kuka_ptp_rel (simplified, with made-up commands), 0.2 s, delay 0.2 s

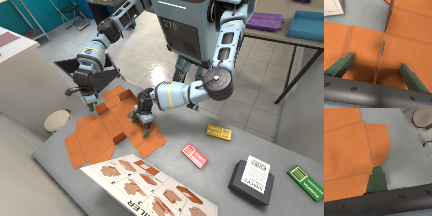R joints 92 8 -88 40 67 -65 46, 689 -143 72, 30 -5 -95, -16 -99 0, 0. L joints 85 29 -96 87 44 -58 64, 571 128 18, 45 -7 -89, -16 -99 0, 106. Torso joints 470. Base. Camera 701 539 700, -36 -48 -80, -70 70 -11

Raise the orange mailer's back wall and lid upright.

R: PTP_REL {A1 -0.07, A2 0.18, A3 -0.02, A4 0.30, A5 -0.09, A6 0.01, A7 0.15}
R: GRIP(0.3)
L: GRIP(106.5)
